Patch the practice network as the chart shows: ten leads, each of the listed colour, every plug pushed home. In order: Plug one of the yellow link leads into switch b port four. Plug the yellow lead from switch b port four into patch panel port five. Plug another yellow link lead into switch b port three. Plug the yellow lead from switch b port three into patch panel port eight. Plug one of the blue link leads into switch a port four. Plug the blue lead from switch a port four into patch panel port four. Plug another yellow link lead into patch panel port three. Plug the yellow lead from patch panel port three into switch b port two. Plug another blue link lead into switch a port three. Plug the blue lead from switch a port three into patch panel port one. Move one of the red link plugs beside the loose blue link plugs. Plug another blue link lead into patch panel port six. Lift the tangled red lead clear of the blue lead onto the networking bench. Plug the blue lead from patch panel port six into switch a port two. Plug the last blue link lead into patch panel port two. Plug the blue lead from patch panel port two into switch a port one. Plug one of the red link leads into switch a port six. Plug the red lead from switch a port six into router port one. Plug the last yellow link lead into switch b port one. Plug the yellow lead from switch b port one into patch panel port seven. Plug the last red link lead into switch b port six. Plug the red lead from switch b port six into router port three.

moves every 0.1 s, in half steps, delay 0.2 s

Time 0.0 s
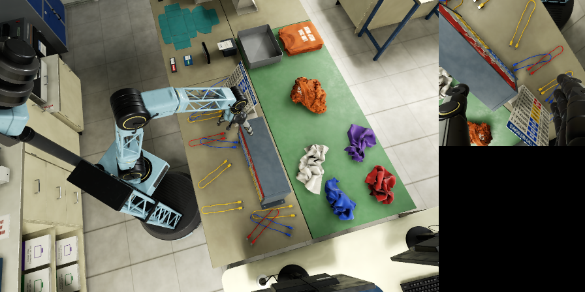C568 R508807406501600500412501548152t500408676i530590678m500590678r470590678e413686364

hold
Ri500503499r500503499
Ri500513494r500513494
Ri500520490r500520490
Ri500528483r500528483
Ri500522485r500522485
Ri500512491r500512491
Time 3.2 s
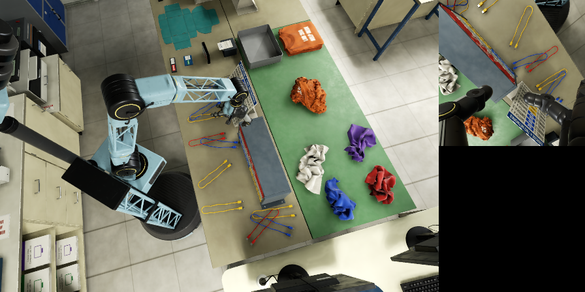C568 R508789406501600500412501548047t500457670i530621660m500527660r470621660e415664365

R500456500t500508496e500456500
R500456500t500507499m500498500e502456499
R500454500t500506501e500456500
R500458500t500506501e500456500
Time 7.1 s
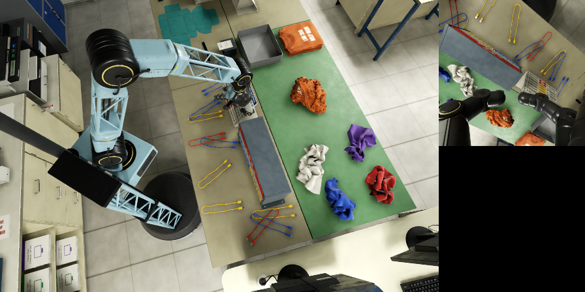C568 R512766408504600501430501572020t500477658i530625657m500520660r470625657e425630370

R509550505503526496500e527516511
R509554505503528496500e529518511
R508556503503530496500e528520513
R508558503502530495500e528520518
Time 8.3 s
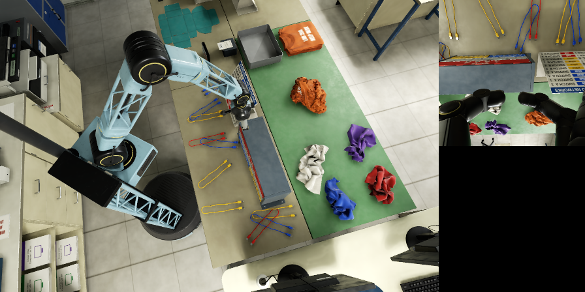C568 R518800410512599503486499599020t500477658i530625657m500520660r470625657e442642380

R497568495506538495500e529534528
R497568493506538493500e529534528
R496568491506538493500e528536531
R493570490507540492500e527538534
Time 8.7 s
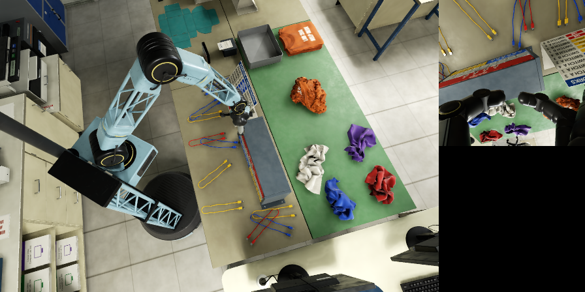C568 R518816410517599503516494599020t500477658i530625657m500520660r470625657e450651387

R493568490507540492500e525540535
R492566488507540492500e525542535
R490566487507540492500e523544535
R486566484509540491500
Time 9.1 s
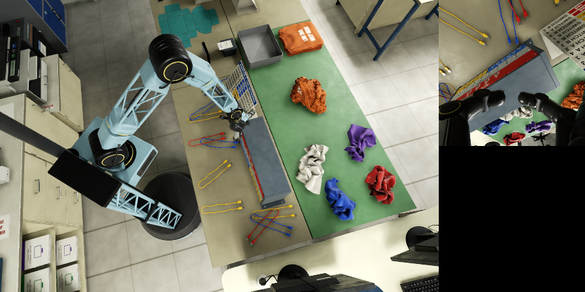C568 R517829408521598502540489591020t500477658i530625657m500520660r470625657e454657392

R485564483509540491500
R487560482509540491500
R486560480511540490500e518550538
R485558478511540490500e518552538
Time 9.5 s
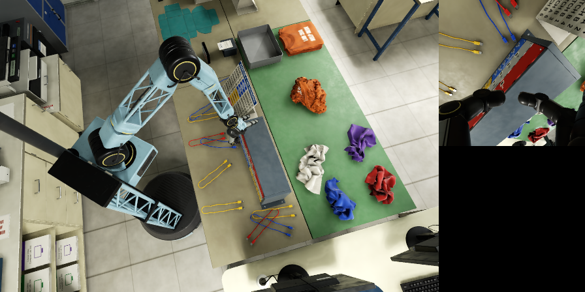C568 R515842405527596502564481575020t500477658i530625657m500520660r470625657e459667399

R483556477511538490500e514552540
R483552477513538490500e512552539
R480552476513538490500e512554539
R482548475514536491500e510554540
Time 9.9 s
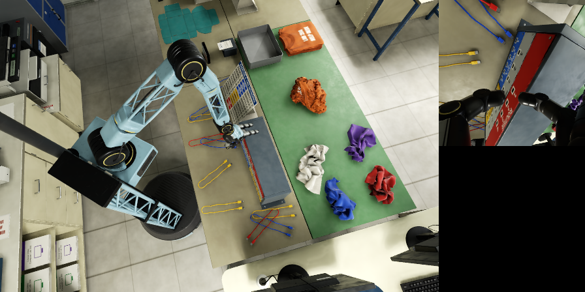C568 R512855400534594501582470549020t500477658i530625657m500521660r470625657e464680408

R482544475514536491500e507556539
R481542474515534489500e506556537
R479538474515534489500e503556539
R480536472515534491500e501558539
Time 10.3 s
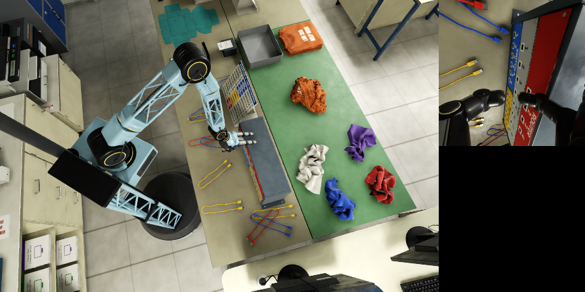C568 R509865395539592500590462522020t500477658i530625657m500521660r470625657e466691415

R483534473517532490500e499558540
R481532474517532490500e499558536
R480528472518530491500e499556531
R478526473518530491500r500497502e498556529
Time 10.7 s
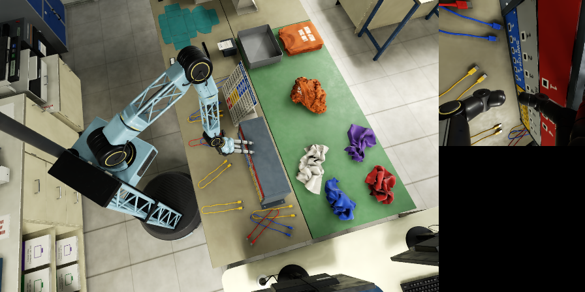C568 R506872391545589501589455499020t500477658i530625657m500521660r470625656e466699421

R480526472519528493500r500497502e499556527
R481524474519528493500e497556526
R481520474520526495500i500492507r500501500e496554524
R484516476520526495500i500496503e493550523
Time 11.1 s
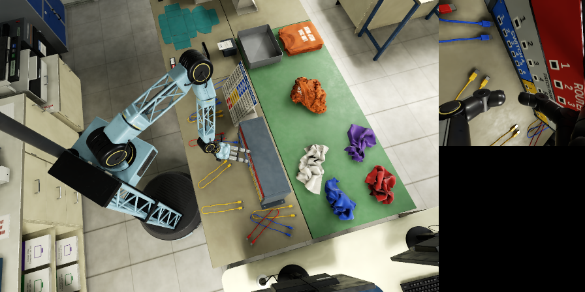C568 R501877384552585502582451472020t500477658i530629653m500521660r470624657e465714429

R483510477521524492500i500499500e493550523
R483510477521522492500i500502499e491554524
R483508479521522492500e491552522
R484506481520520495500e488550521
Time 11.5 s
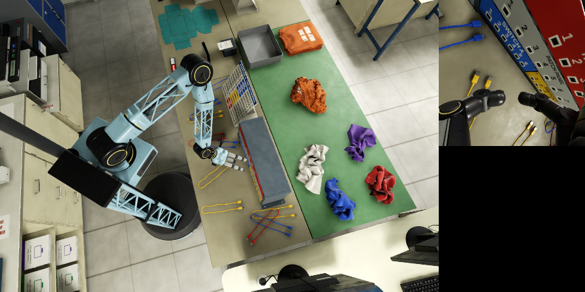C568 R498880380556582505573453450020t500477658i530623658m500521660r470625656e464724433

R484504481520520495500e486548522
R484502481520518495500e485552520
R485500483520516495500e488548517
R486500484518516496500e490544516
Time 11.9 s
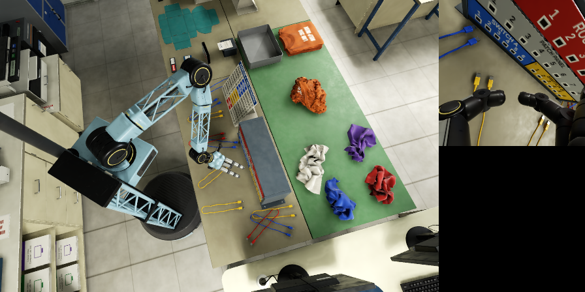C568 R495881376560580508563459434020t500477658i530624658m500521660r470625657e461734437

R486500484518516496500e485546516
R487498486518514496500e485544516
R488496488519512498500e486542513
R489494490519512498500e484540514
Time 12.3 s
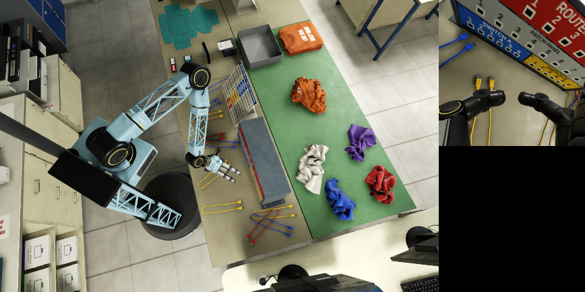C568 R492881373563577511554468422020t500477658i530624658m500521660r470625657e459742440

R488496488517512499500e485540511
R489496492516510497500e487538510
R489496492515508499500e487534510
R489496492515508499500e488534508
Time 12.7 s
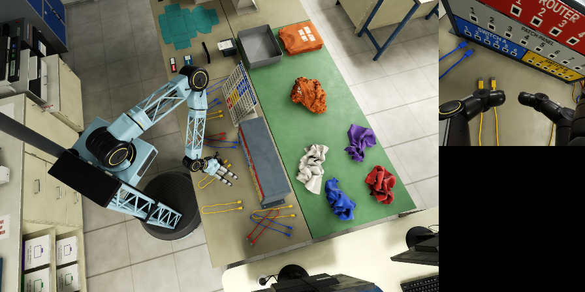C568 R490880370565575515546478414020t500477658i530624658m500521660r470625657e456750443

R491494491513508500500e489530505
R492494493513508498500e490526507
R493494494513506498500e490526507
R492496497511506499500e489524505
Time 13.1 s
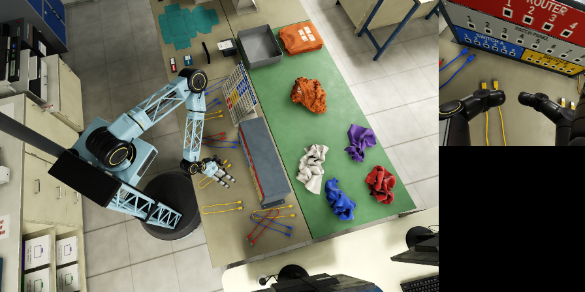C568 R488879369565573519541487410020t500477658i530624658m500521660r470625657e454756444

R494496496509506500500e489520505
R494496496509506500500e494518501
R494496496509504500500e496518500
R496496495507502501500e495516503
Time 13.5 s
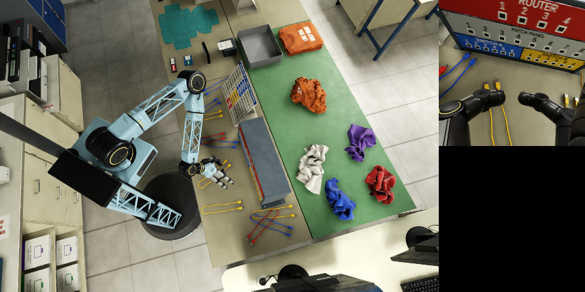C568 R486878368566572521537493407020t500477658i530624658m500521660r470625657e452760445

R496496497505502502500e493512503
R497498499504502500500e496510502
R497498499504502500500e499508498
R497500499e498506501
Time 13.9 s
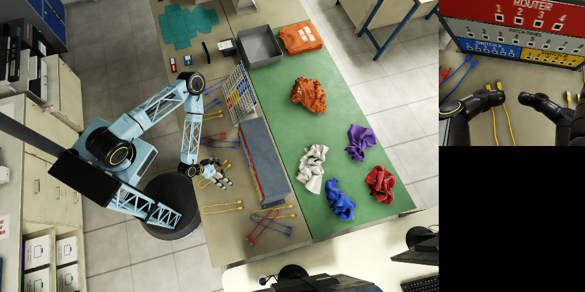C568 R485877368566571524535498406020t500477658i530624658m500521660r470625657e451762445

Re498502501
R498500501
hold
hold
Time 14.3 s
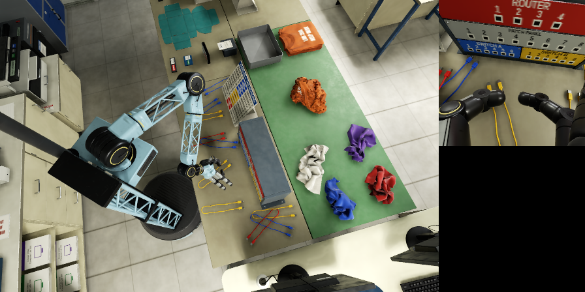C568 R485877368566571524534500406020t500477658i530624658m500521660r470625657e451763445

hold
R504510505497492499500
R509524509496482497500
R513538514494474496500e480558500
R515544517491470495500e472566502
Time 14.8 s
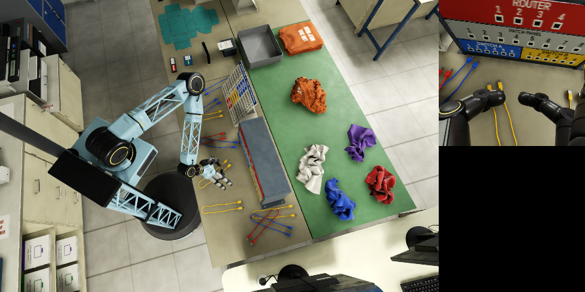C568 R485878368566571525536499407020t500477658i530624658m500521660r470625657e450764445

R516548519491468495500e467572500
R516552519493466494500
R517558518493466494500
R515562517492468493500e473572486
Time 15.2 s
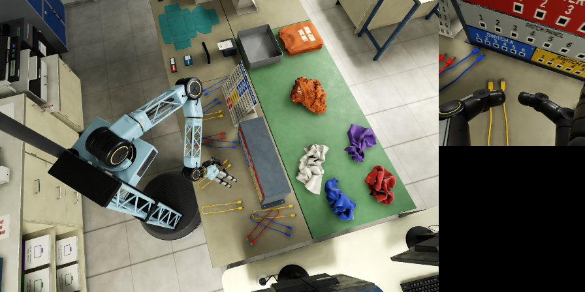C568 R488888372561571536557492418020t500477658i530624658m500521660r470625657e444780445

R511562515495474494500e487558482
R507558510496482495500e518526472
R504538505e525504477
R503514501500498500500e515498489
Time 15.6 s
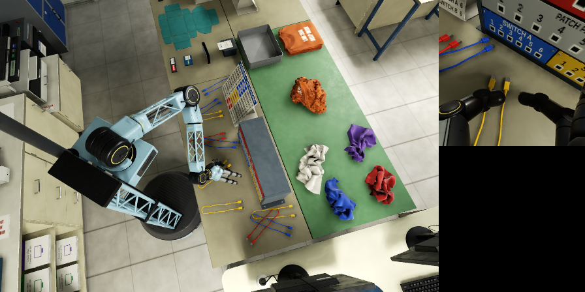C568 R491900376556570545572486432020t500477658i530624658m500521660r470625657e442791441

Re504498498
hold
R503502501500498500500
R509514509500492500500e515498489
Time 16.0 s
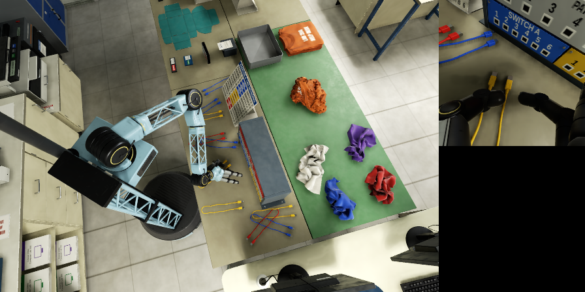C568 R491904376555570546574486434020t500477658i530624658m500521660r470625657e444791440

R515528517500484500500e529496477
R518538520500482500500e524504475
R515542517500484500500e521508475
R509536514e522502476
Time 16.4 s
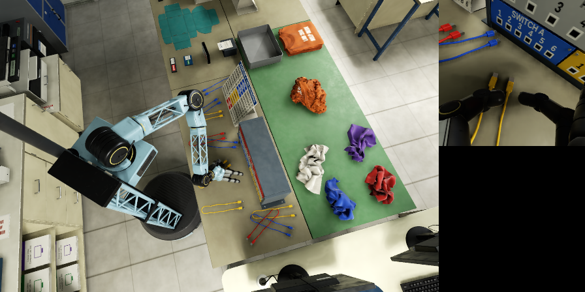C568 R494907379552570550578485440020t500477658i530624658m500521660r470625657e448791436

R503528507500496500500e524498480
R501516502e515496489
Re505500496
hold
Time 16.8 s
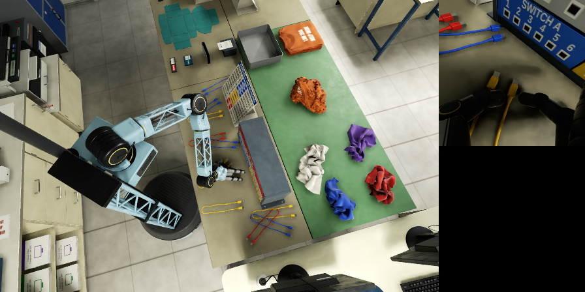C568 R495914381549569553582485444019t500478657i530624658m500521660r470625657e452791432

Rt500499501
Rt500501501m500499500
R500502500t500504501m500495500
hold
Rt500504500m500495500
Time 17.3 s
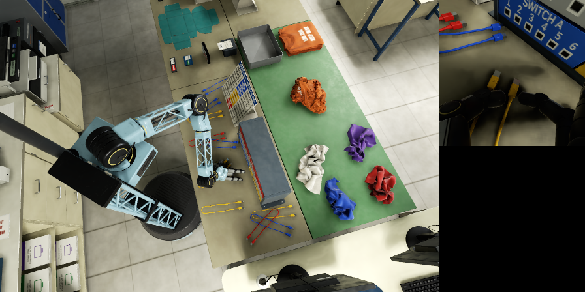C568 R495914381548570553582486444019t500478657i530624658m500520660r470625657e452791432

Rt500501500m500495500
Rt500499500m500495500
Rm500495500
Rm500495500
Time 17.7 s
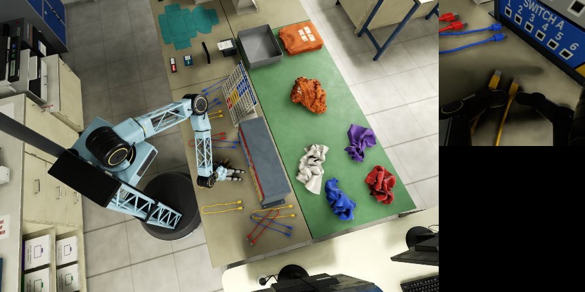C568 R495914381548570553582486444010t500480658i530624658m500514660r470625657e452791432

R501498497m500495500
R497484495t500504499m500496498r500499501
R495466489t500511495i500497502m500486491r500496503
R489448481t500518491i500493505m500477484r500493506e502480510
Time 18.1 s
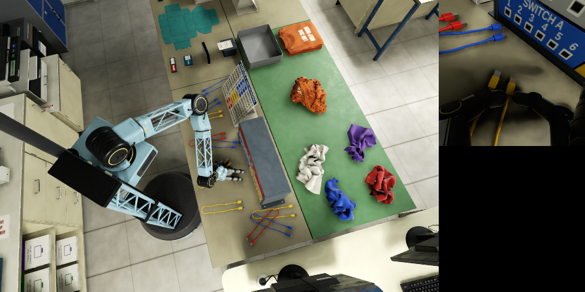C568 R495913381548570553582486444007t500479658i530624658m500509661r470625657e453790432

R484442476500500500500t500519489i500491507m500475481r500493506e503480507
R488462484t500520488i500493505m500474481r500492506
R495484494i500497502r500492506
Ri500499501m500474482r500492506
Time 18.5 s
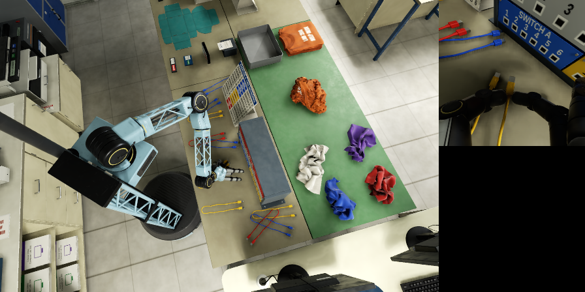C568 R493903377549570553582485444006t500480659i530612668m500509660r470618663e453786434

Rm500475483r500492505
Rt500522485i500502499m500480489r500492505
Ri500506496m500483491r500509493
Rt500519487i500506496m500483491r500515489
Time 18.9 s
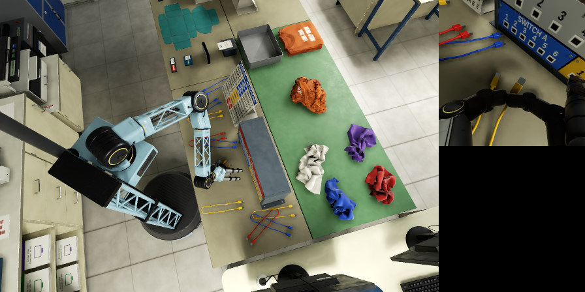C568 R492903377548570553582485444000t500482659i530607671m500501653r470610669e453787433

Ri500507495r500515489
Ri500506495r500511490
Ri500506495
Ri500506495r500504496
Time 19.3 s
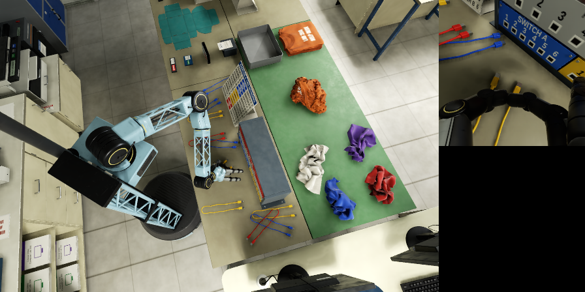C568 R492903377548570553582486444000t500483660i530614666m500501654r470621660e453787433

hold
hold
Ri500506495
hold
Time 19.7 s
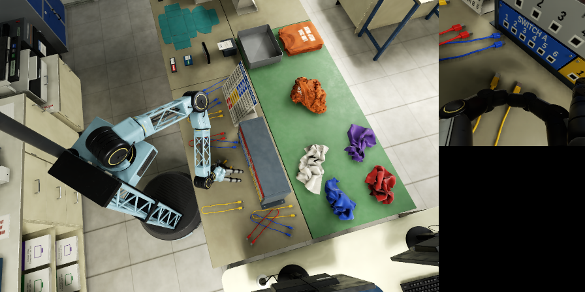C568 R492903377548570553582486444000t500483660i530616664m500501654r470626655e453787433

Ri500506495
Ri500505495
Ri500505495
R502500499500502500500t500504498i500503497m500507504r500498502
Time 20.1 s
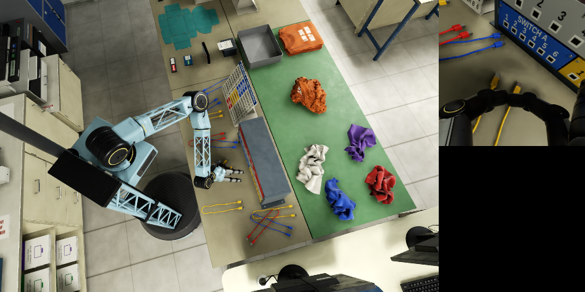C568 R492903377548570553582486444000t500483660i530622659m500501654r470626655e453787433

R502500495500508500500t500500498i500503497m500514506
R502502490500516500500t500496498m500518506
R502502486500522500500t500493499m500515503
R501502484500526500500t500494500i500503497e512478501
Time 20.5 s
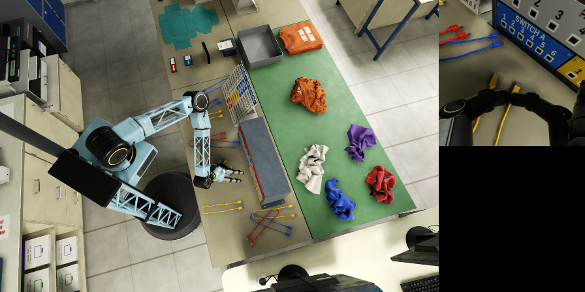C568 R493903376551570550579486440006t500483658i530622660m500512659r470625657e455785433

R502500486498522501500
R500502491498516501500
R502500495500510500500i500503497
hold
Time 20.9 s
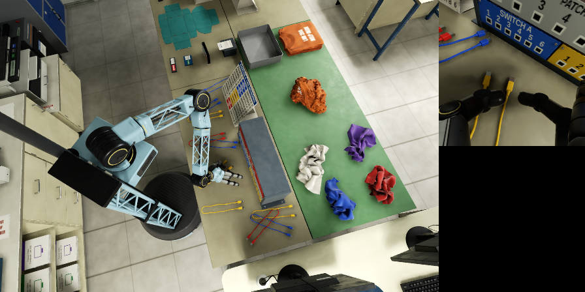C568 R493903373558570542569485429019t500478658i530621661m500520660r470625657e457781433

R500500500
Ri500503497
R501504502
R511518510500502500500i500503497
R517532518i500503497
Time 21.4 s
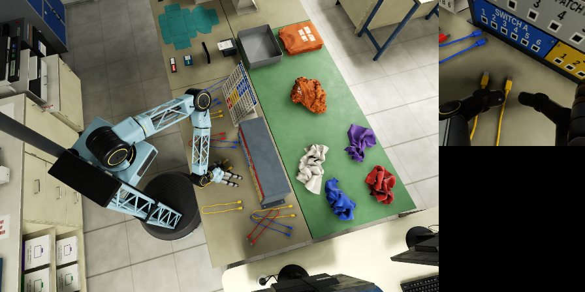C568 R493903373559570541567486427020t500477658i530619662m500521660r470625657e457781432

R518540520500504500500i500503497e494512501
R513540514i500503497e492516502
R506532508
R504524503i500505496
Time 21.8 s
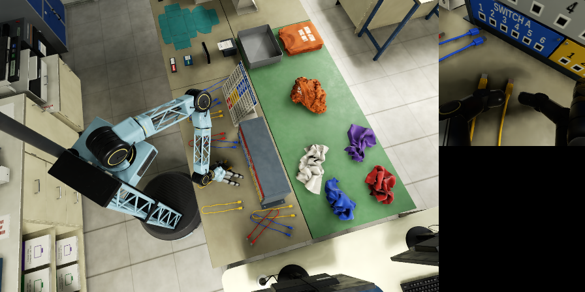C568 R497910376560570540566486426020t500477658i530617664m500521660r470625657e457783432

R503512501i500506495
R501504502i500505496
Ri500505496
Ri500505496
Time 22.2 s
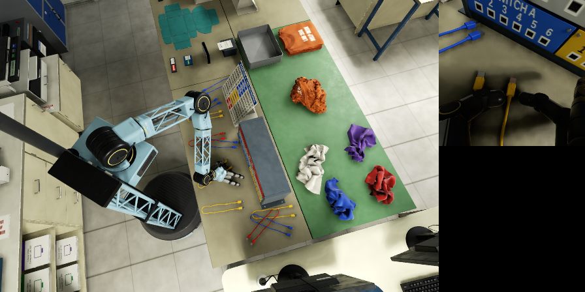C568 R497914377560570540566486426020t500477658i530619662m500521660r470625657e457785431

Rt500502500i500505496m500498500
Rt500505500m500495500
R500502500
Rt500504500m500495500
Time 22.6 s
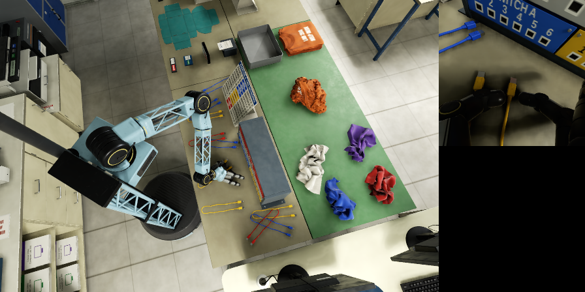C568 R497914377560570540566486426019t500478658i530623659m500520660r470625657e457785431

Rt500503500m500495500
Rt500503500m500495500
Rt500499500m500499500
Rt500505496i500499500m500490494r500496503
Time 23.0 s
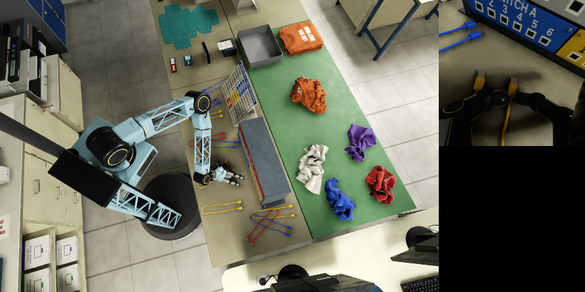C568 R497914377560570540566486426008t500482658i530623659m500514660r470625657e457785431

Rt500511492i500496503m500481487r500493506
Rt500513492i500493506m500479486r500492506
Rt500509494i500493506m500485491r500492506
Rt500506497i500493505m500490495r500492506
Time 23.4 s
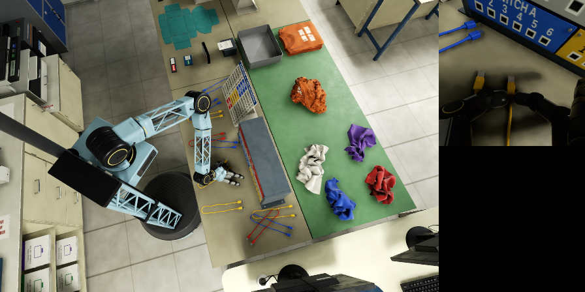C568 R497914377560570540566486426007t500483657i530615665m500513659r470619661e457785431

Rt500508495m500488493r500492505
Rt500509494i500496503m500485491r500492505
Rt500511493i500497502m500483489r500492505
Rt500513492m500480487r500492505
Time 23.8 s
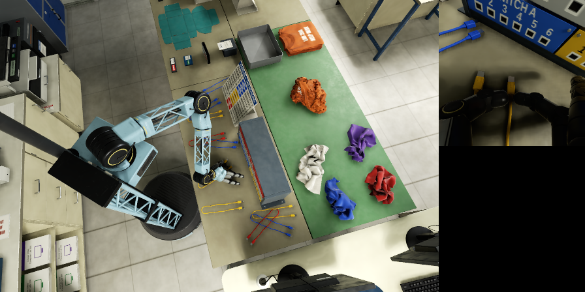C568 R497914377560570539565485426007t500483657i530609670m500513659r470614665e456785432

R500498500t500514491i500499500m500478486r500492505
R496482497t500515490m500477484r500492505
R490464494t500517490i500498501m500475484r500492505e503480507
R484446485i500495503r500493504e504474509
